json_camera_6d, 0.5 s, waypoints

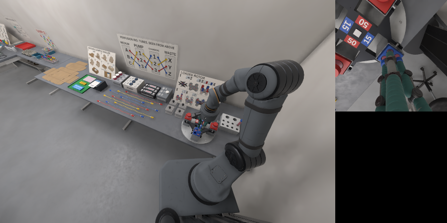R 227 107 756, -1 62 78, 83 45 -34, 19. Base. Camera 1632, 0 -61 -79
{"arm": {"position": [0.227, 0.107, 0.756], "rotation": [0.560, -0.643, 0.523, 0.829, 0.445, -0.339], "gripper": 0.019}, "base": [0.000, 0.000, 0.000]}

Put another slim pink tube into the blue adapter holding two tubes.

{"arm": {"position": [0.227, 0.114, 0.765], "rotation": [0.560, -0.644, 0.521, 0.829, 0.447, -0.337], "gripper": 0.014}, "base": [0.000, 0.000, 0.000]}
